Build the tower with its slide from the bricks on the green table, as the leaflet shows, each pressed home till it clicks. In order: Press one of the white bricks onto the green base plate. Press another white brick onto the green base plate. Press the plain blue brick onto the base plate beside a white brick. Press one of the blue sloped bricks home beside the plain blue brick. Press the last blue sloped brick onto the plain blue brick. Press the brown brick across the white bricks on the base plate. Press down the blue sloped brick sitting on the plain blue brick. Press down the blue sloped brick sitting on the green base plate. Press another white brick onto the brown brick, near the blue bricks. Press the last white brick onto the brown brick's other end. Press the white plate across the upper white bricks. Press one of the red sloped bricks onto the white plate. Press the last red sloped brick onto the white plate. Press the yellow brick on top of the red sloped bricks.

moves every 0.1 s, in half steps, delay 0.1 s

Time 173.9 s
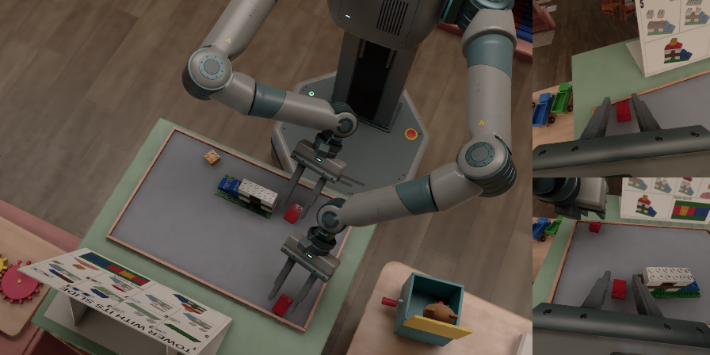C565 R523884405459568439417500556046e473809460 L515884345456568442420499560045e618795396

R499516504512500490500
R499526504515500487500
R499532502516500489500
R501532502
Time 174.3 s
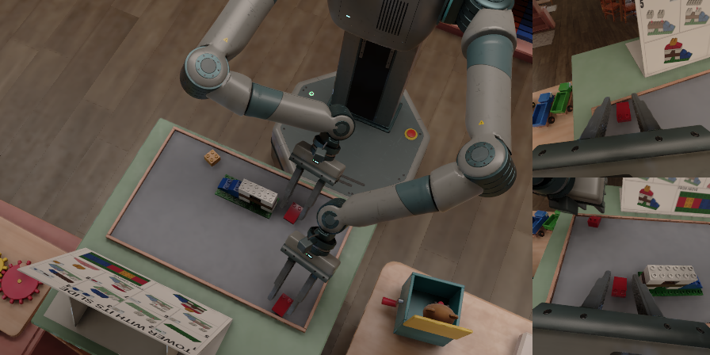C565 R523887405462573444417500556046e471810461 L515884345456568442420499560045e618795396

R501528502
R501522504
Re500506500
R499506502
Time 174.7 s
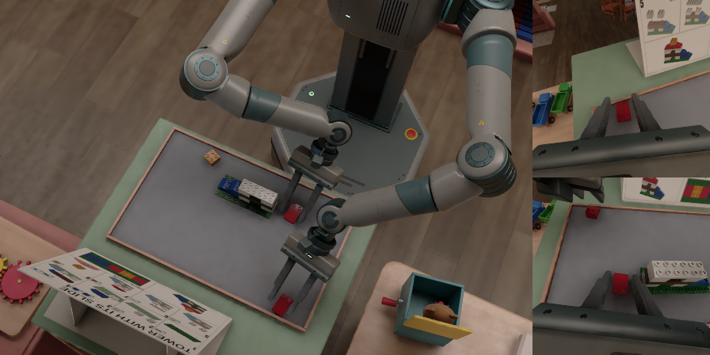C565 R523891406463576447417499556046e470813462 L515884345456568442420499560045e618795396

hold
hold
R501498502499500498460
R501498502499500498460
R501498502500500500460
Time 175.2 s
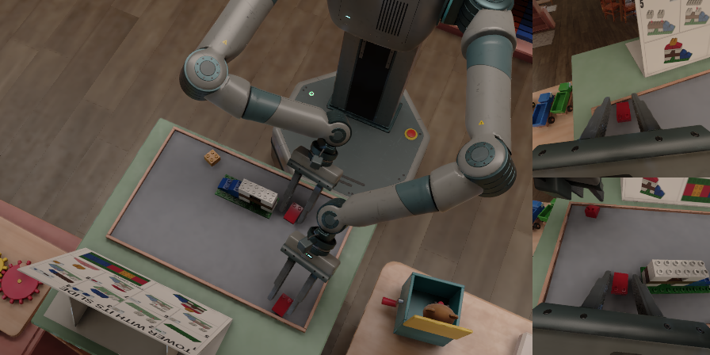C565 R523892405464576446417500556046e470813462 L515884345456568442420499560045e618795396

R501498502500500500490
R501498502500500500490
R501498502500500500490
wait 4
R501488502
R501474502
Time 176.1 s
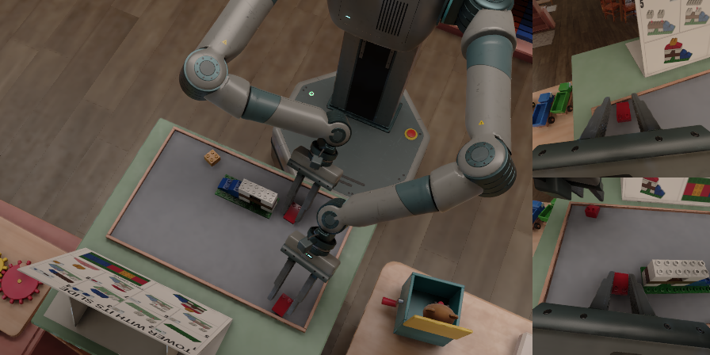C565 R523892405464576447417500556031e470813462 L515884345456568442420499560045e618795396

R499448502500498500500
R497426503500492500500e483444507
R495412504500482500500
R493412504500472500500
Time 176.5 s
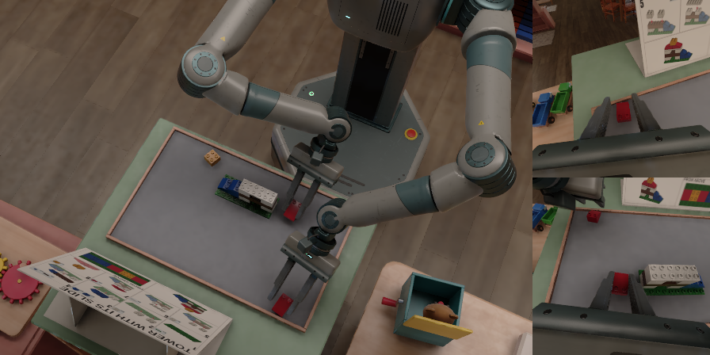C565 R523886405464576446416500555031e469809462 L515884345456568442420499560045e618795396

R489424505500462500500
R487440506500456500500
R486454508500454500500e430458560
R488464508500452500500e427462564
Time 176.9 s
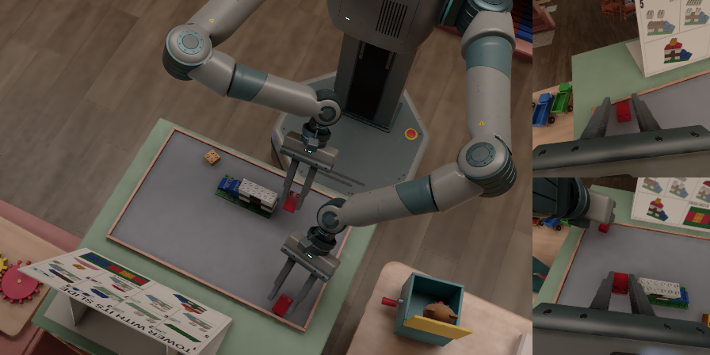C565 R521873406475576441408500539031e460798468 L515884345456568442420499560045e618795396

R488470508500452500500e433470565
R490478507500450500500e434478569
R488480508500452500500e437480570
R488484508500450500500e441482571
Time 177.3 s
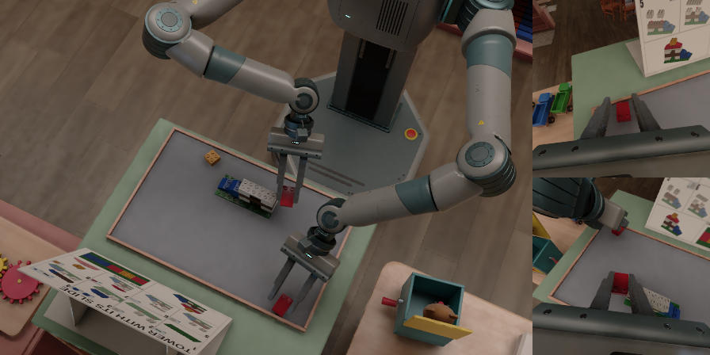C565 R519868407491576436401499513030e449792479 L515884345456568442420499560045e618795396

R488488510499452498500e447482569
R488490508499452498500
R488492510500452500500
R486494508500450500500
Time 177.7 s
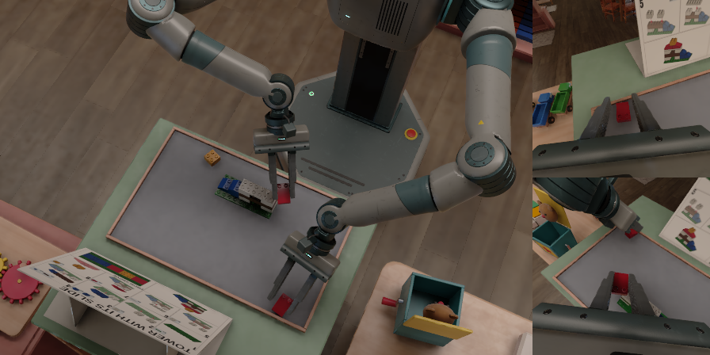C565 R517866408511577437402500482030e439788492 L515884345456568442420499560045e618795396

R488494510500450500500
R488498510500452500500e482462540
R488498510500452500500
R488500510500452500500
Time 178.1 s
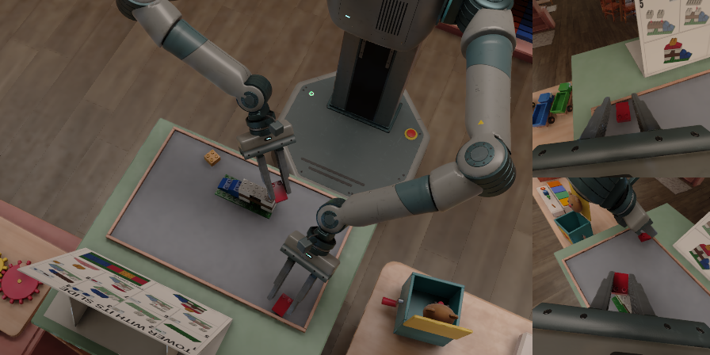C565 R515866409526577441409500459030e435785498 L515884345456568442420499560045e618795396

R488500508500454500500
R487502506500458500500
R487504506498458501500e492514509
R488506508498456501500e477558515
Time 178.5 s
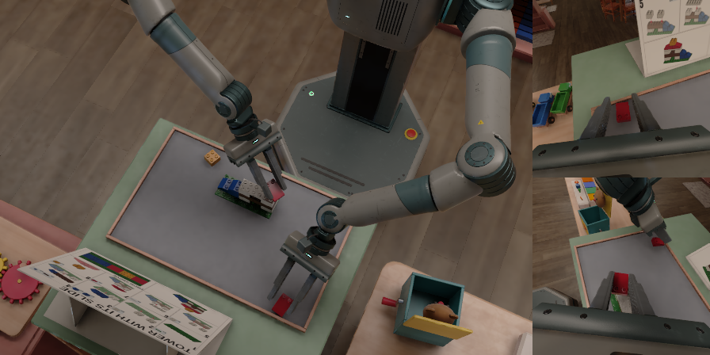C565 R512867410542577451424500435030e435777502 L515884345456568442420499560045e618795396

R490510509500454500500e473586514
R491512511499454498500e477592508
R493512512499458498500e486582502
R495512512499464498500e493564498
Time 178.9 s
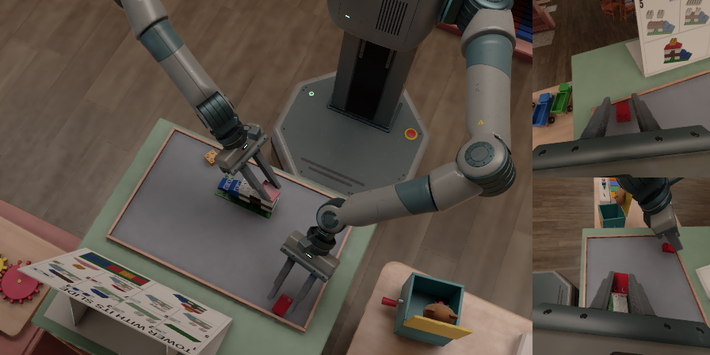C565 R510868411551577461440500420030e432786504 L515884345456568442420499560045e618795396

R496514509498472499500e498548494
R498514507498482501500e502536491
R499510504498488501500e502520493
Re502516493
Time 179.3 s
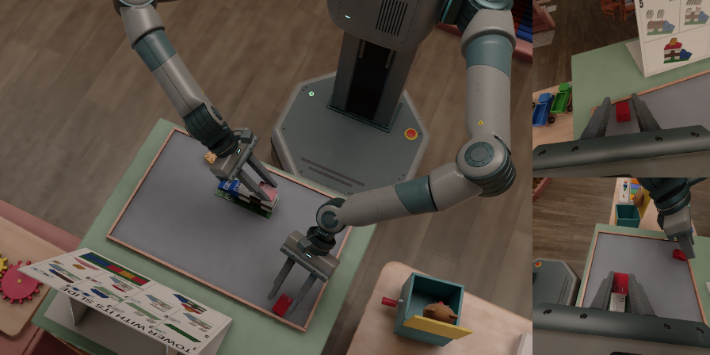C565 R509871412557576470454500411030e431795504 L515884345456568442420499560045e618795396

R502502501500498500500
hold
hold
hold
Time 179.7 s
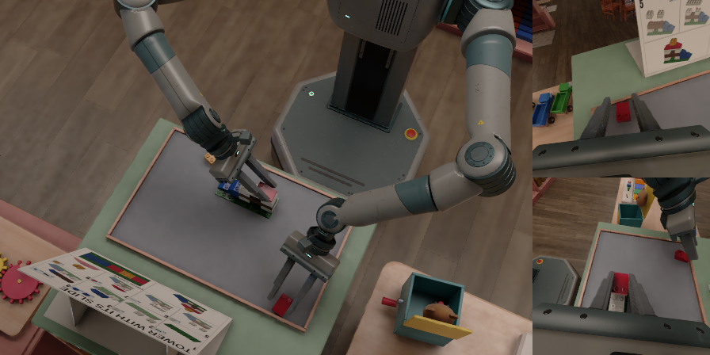C565 R509872413558576471456500410030e431796504 L515884345456568442420499560045e618795396

hold
hold
hold
R504498501
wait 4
R503500503
R503502503
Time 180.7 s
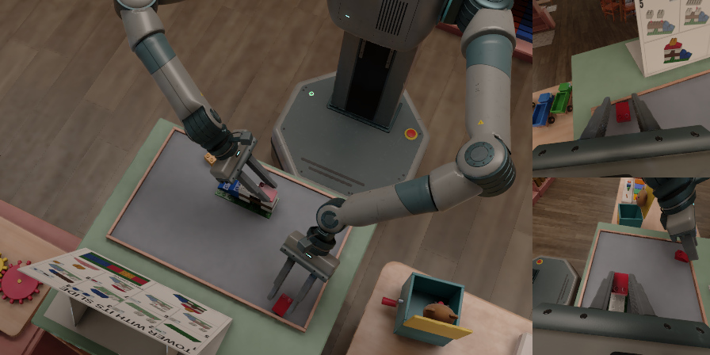C565 R509872412558576471456500410030e431796504 L515884345456568442420499560045e618795396

R503504503
R502504501
R502506501
R502506501
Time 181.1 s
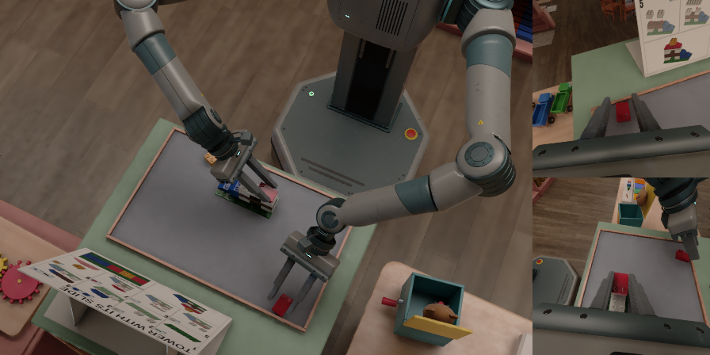C565 R509873413558576471456500410030e431797503 L515884345456568442420499560045e618795396

R502508501
R501512504
R501516504502500501500
R502522506
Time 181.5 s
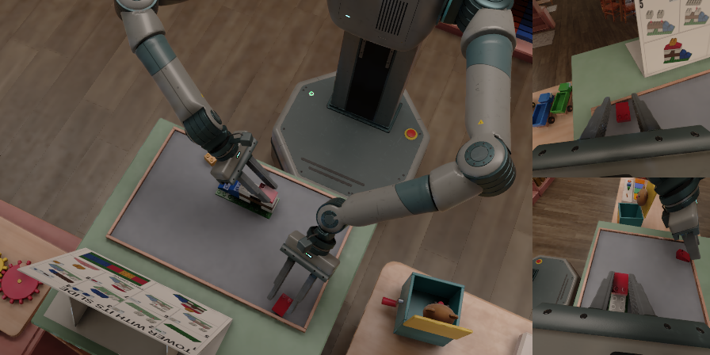C565 R509874413558576471456499410030e431798503 L515884345456568442420499560045e618795396

R502526506505498503500
R500530508505498505500
R500532508
hold
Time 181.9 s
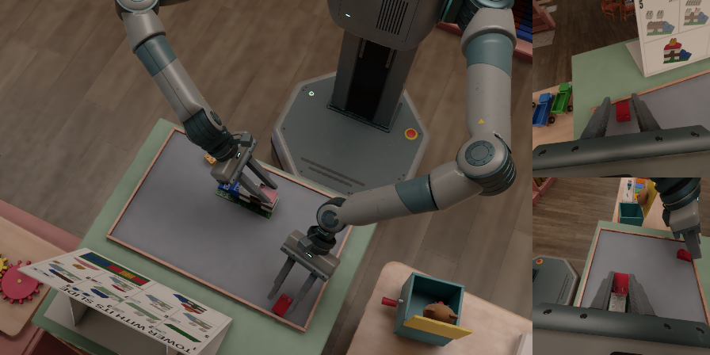C565 R509874413558576472456500410030e431798503 L515883345456568442420499560045e618795396

hold
hold
R502522506503500503500 L500508500
R501514504 L502518499
R502506501501500502500 L502528501
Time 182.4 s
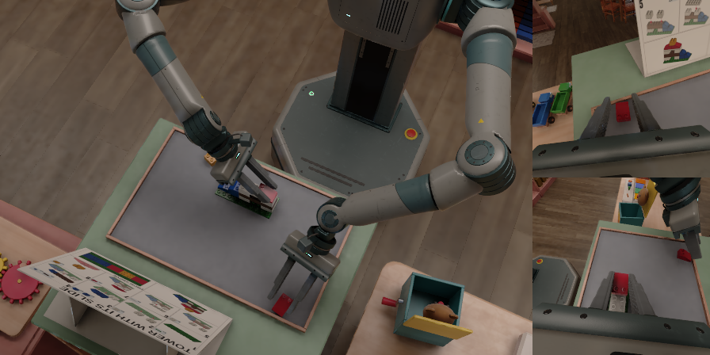C565 R509874413558576472457500410030e431799503 L515884345456568442420499560045e618796396

R502500501 L502532501
L502532501
R504500501501500502516 L502526501
L502518501
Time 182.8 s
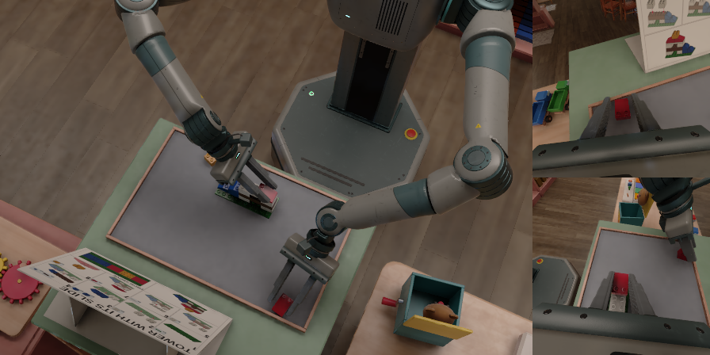C565 R509874413558576472457500410030e431798503 L515889345456569442420500560045e618799396

R502500501 L503512503
hold
L501500502
hold
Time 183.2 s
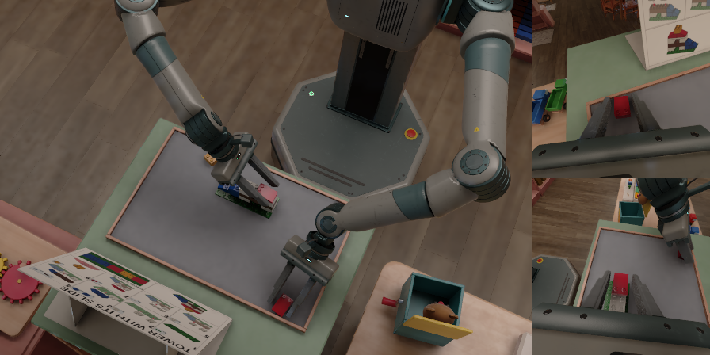C565 R510874413558577472457500410046e431798503 L515892345456568442420499560045e618802396

L501500502500500500460
L502500501500500500460
L502498501500500500460
L502498501500500500490
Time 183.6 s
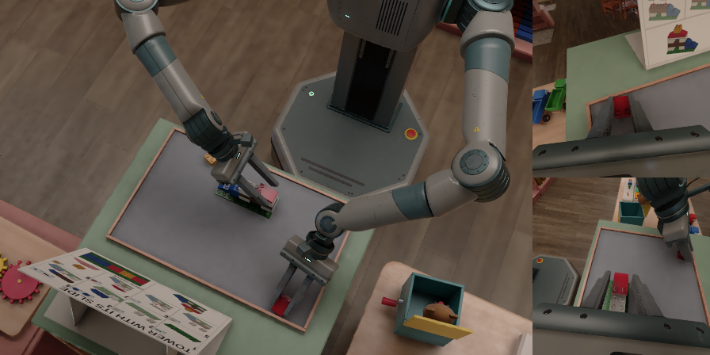C565 R509874413558577472457500410046e431798503 L515892345456568442420499560030e618802396

L502498501500500500490
L502498501500500500490
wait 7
L502498501
hold
R502498501
hold
hold
R502488501 L500490508500502500500
R501478502 L496480516500508500500e498482501
R499458504 L491466534500518500500
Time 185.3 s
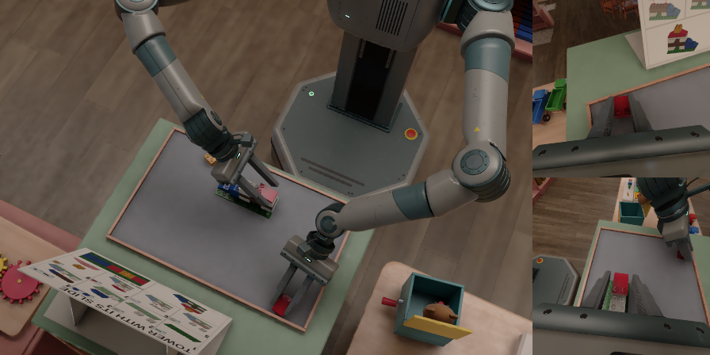C565 R510874413558577472457500410046e431797503 L515891346456569442420499561030e618801396

R493448510499502498500e496472514 L486456552500528500500e524472497
R478450525499508498500e483474536 L481450574500536500500e535480498
R459464539497512497500e474484561 L477446586500544500500e537468498
R439486557496518495500 L472446593500548500500e531466499
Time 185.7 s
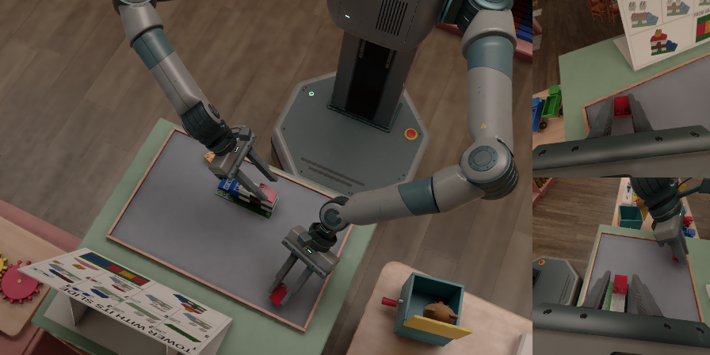C565 R508867414558576471456500410046e430794506 L513886352449569448428500570030e622797395

R422508570496522493500 L471448596500550500500e527466501
R414528578496526493500 L470450598500550500500e520462503
R413540581496526493496 L472454597500550500500e502452506
R415550580496526493500 L473454597500550500500e491432511
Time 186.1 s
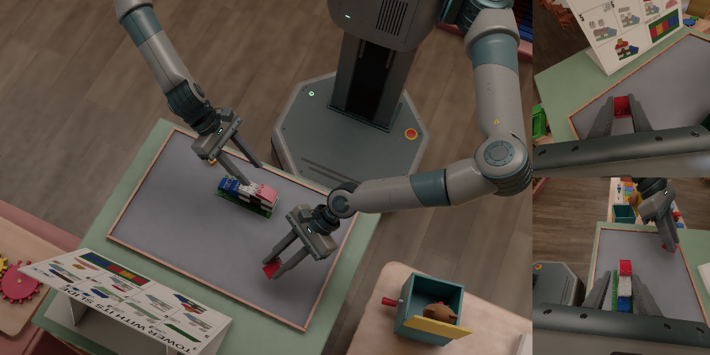C565 R497867424556574463445500416046e423794523 L509878367437569463450500586030e627792395

R416554578496524493500 L474458599500552500500e473418516
R421554574496524495500 L474460599502552499500
R428552568496522495500 L474462599502550499500
R439544557497518497500 L475464596502550499500
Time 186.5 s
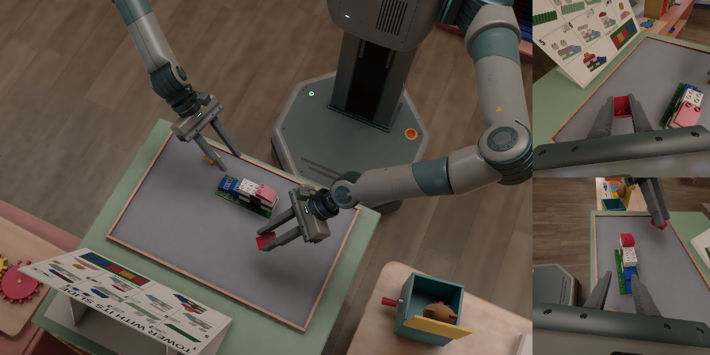C565 R483876436554570453434500425042e419800543 L504871383429568482476500597030e625780397

R451538547497514497500 L477466596500550500500
R466526533498510499500 L477468594500550500500
R477518523498508501500 L477472596500550500500e399416562
L477478596499550498500e417446551
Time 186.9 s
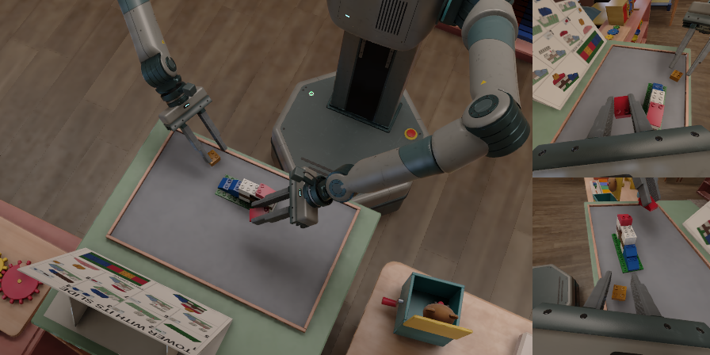C565 R473883445550568447427500431042e419805557 L499865400427568505507500600030e608759407

L481488595499550498500e433474536
L483500588499546498500e442496523
L486512577500540500500
L489530555500528500500
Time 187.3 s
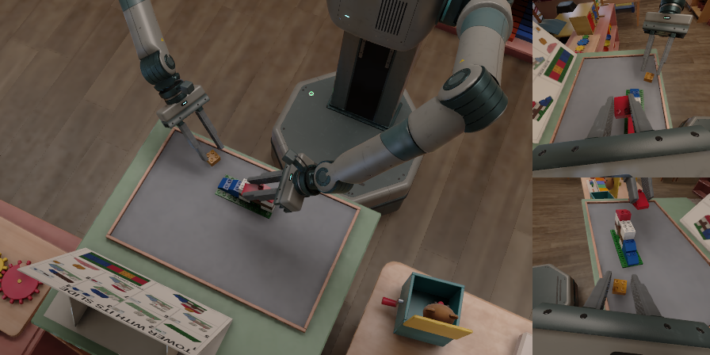C565 R472884446549568446426500432042e419805558 L495863415432569524534500594030e599756412

L494544537500518500500
L497546520
L500536508501504502500
L501522504
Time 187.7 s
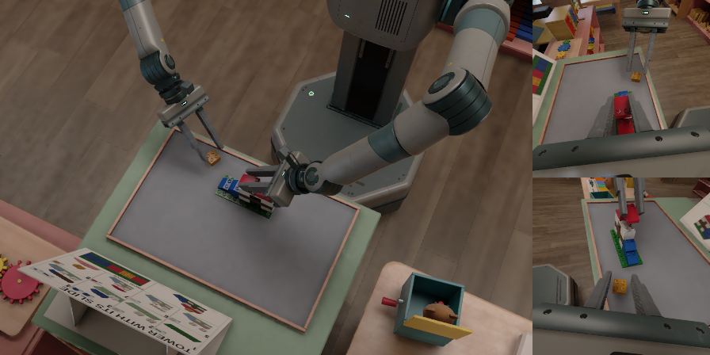C565 R472884446549568446426500433042e419805558 L493870421435569531543500590030e595762411

hold
L502502501
hold
hold
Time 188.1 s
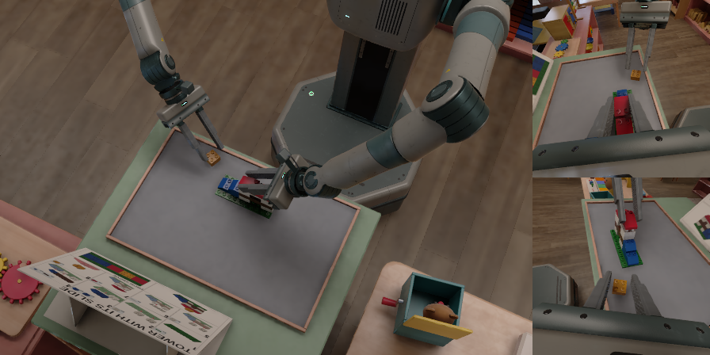C565 R472884446549568446426500432042e419805558 L493872421434568532544500590030e596763410

L506498500
L506500498
L506502498
L504504501
L504506501
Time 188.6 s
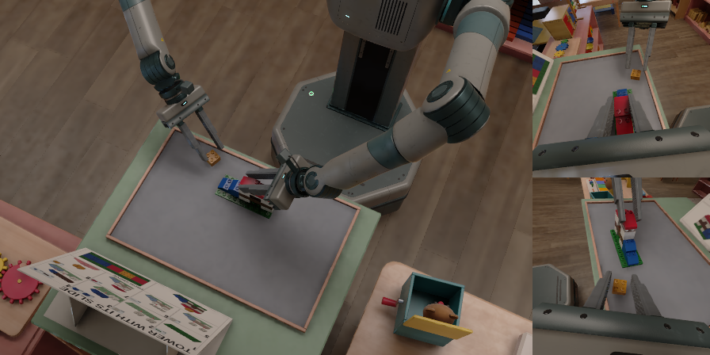C565 R472884446549568446426500433042e419805558 L494872421434568532543500590030e596763410

L502506501
L502508501
L502510501
L504514501501500498500
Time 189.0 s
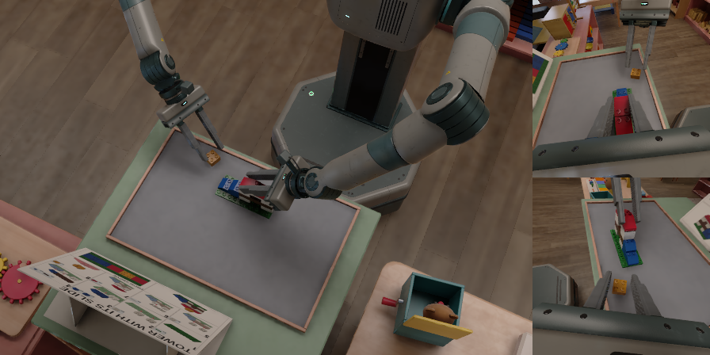C565 R472884446549568446426500432042e419805558 L494873421434568532543500590030e596765409

L504520501
L504524501501500496500
L504526501499500496500
hold
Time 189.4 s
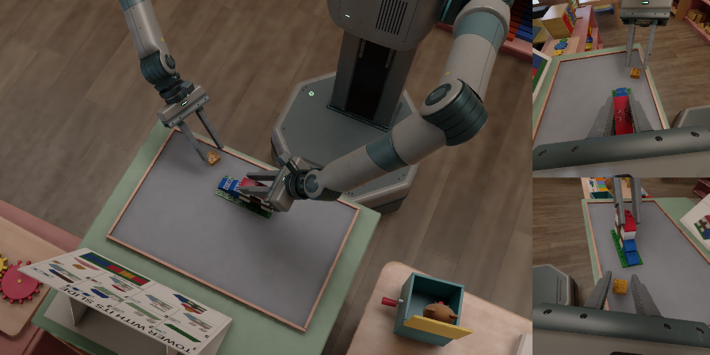C565 R472884446549568446426500432042e419805558 L494874421434568532544499590030e595765409

L504526501
hold
hold
hold
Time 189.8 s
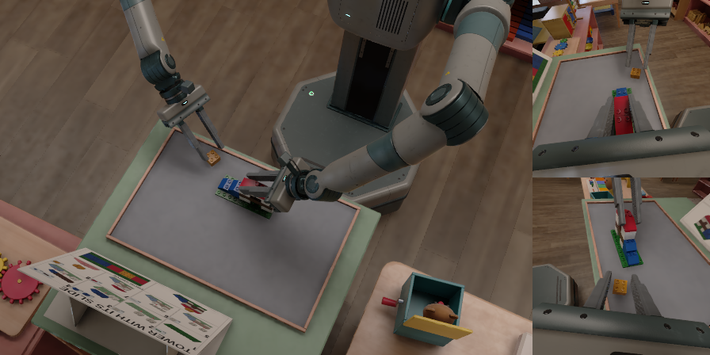C565 R472884446549568446426500432042e419805558 L494874420434568532544499590030e595766409

hold
hold
hold
R500500500500500500504 L505518503
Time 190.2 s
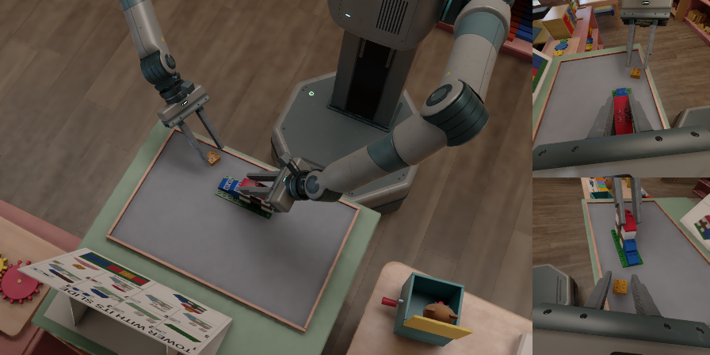C565 R472884446549568446426500432042e419805558 L494874420434568532544499590030e596766408

R500504500 L505510503497500497500
R500510500 L502504501
R502514499 L502500501499502498500
R504518501
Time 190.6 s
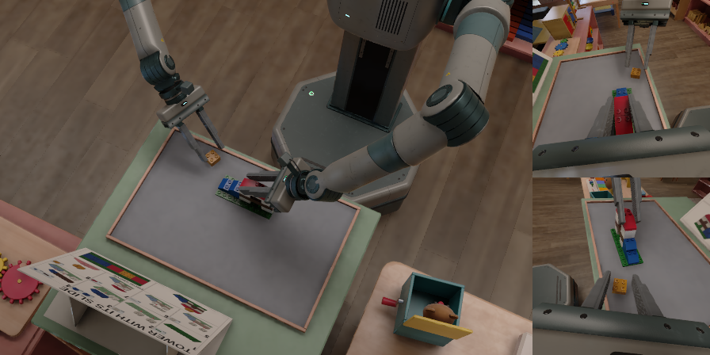C565 R472885446549568446426500433046e419806558 L494874420434568532543500590030e596766409

R504524501 L502500501499502498515
R502526501
R502524501 L503498503
R502516501
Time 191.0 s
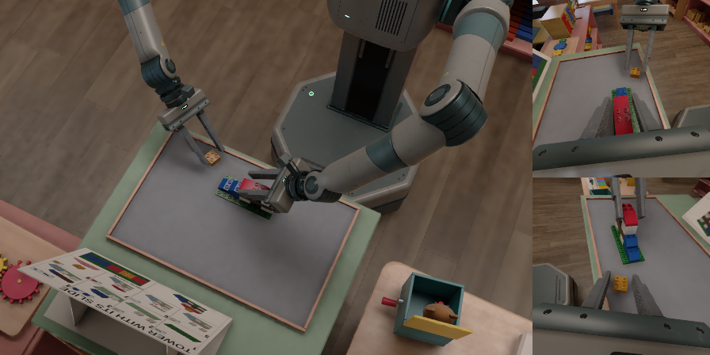C565 R472888446549568446426500432046e419807557 L494874420435568533544499590045e595765409

R502510501
R502504501500500500500
hold
hold
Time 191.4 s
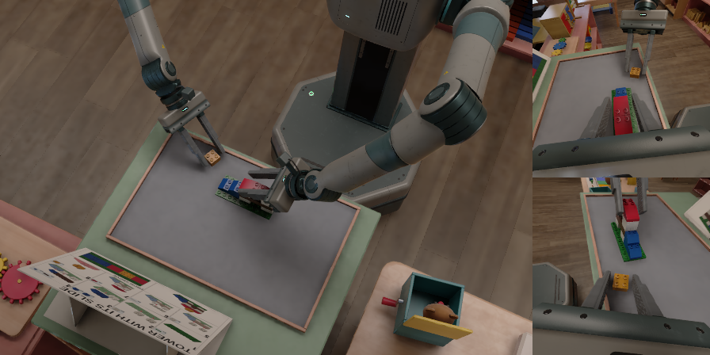C565 R472891446549568446426500432046e419808557 L494874420435568533544499590045e595765409

R502498501500500500460
R502498501500500500460
R502498501500500500469
hold
